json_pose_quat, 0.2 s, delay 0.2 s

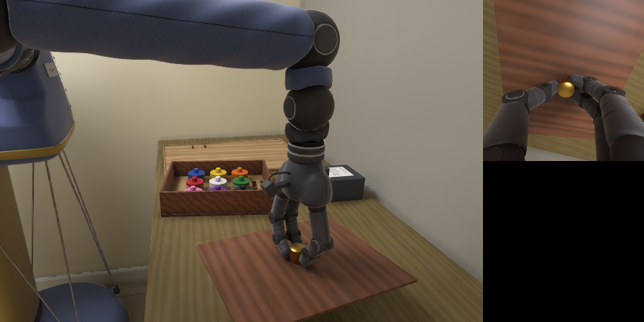R 649 -799 111, 1 0 -100, -19 98 -1, 17, tips 0 -19 176, 15 21 178, -15 20 178. Base. Camera 386 -1275 475, 29 90 -34, 95 -30 1
{"arm": {"position": [0.649, -0.799, 0.111], "rotation": [0.003, -0.097, 0.995, -0.002], "gripper": 0.017, "thumb": [0.000, -0.019, 0.176], "index": [0.015, 0.021, 0.178], "middle": [-0.015, 0.020, 0.178]}, "base": [0.000, 0.000, 0.000]}

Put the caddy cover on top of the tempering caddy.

{"arm": {"position": [0.644, -0.714, 0.135], "rotation": [0.000, -0.064, 0.998, -0.003], "gripper": 0.002, "thumb": [0.000, 0.007, 0.164], "index": [0.015, -0.002, 0.169], "middle": [-0.015, 0.000, 0.170]}}
